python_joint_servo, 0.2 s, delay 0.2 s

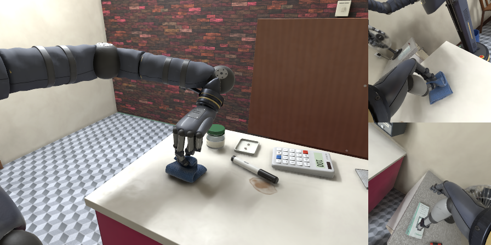R joints 106 5 -82 82 -111 93 -104, 562 78 240, 0 0 -100, 100 0 0, 96, tips 15 -12 123, 21 106 124, 4 106 125, -13 107 122, -28 104 102. L joints 66 83 -75 65 134 -103 -114, 378 529 38, -3 -19 -98, 13 97 -19, 1, tips 15 -33 125, 26 -49 125, 6 -50 127, -10 -43 56, -22 -42 51. Torso joints 646. Camera 654 75 376, -47 78 -41, 86 51 -2
right.servo_j([1.856, 0.084, -1.438, 1.439, -1.940, 1.619, -1.819])
right.gripper.move(0.096)
right.move_thumb(0.015, -0.012, 0.123)
right.move_index(0.021, 0.106, 0.124)
right.move_middle(0.004, 0.106, 0.125)
right.move_ring(-0.013, 0.107, 0.122)
right.move_little(-0.028, 0.104, 0.102)
left.servo_j([1.155, 1.448, -1.303, 1.141, 2.338, -1.789, -1.992])
left.gripper.move(0.001)
left.move_thumb(0.015, -0.033, 0.125)
left.move_index(0.026, -0.049, 0.125)
left.move_middle(0.006, -0.050, 0.127)
left.move_ring(-0.010, -0.043, 0.056)
left.move_little(-0.022, -0.042, 0.051)
torso.move(0.646)

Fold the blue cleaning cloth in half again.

left.servo_j([1.154, 1.436, -1.299, 1.116, 2.317, -1.799, -2.010])
left.gripper.move(0.000)
left.move_thumb(0.020, -0.072, 0.105)
left.move_index(0.018, -0.033, 0.116)
left.move_middle(0.004, -0.030, 0.114)
left.move_little(-0.021, -0.041, 0.051)
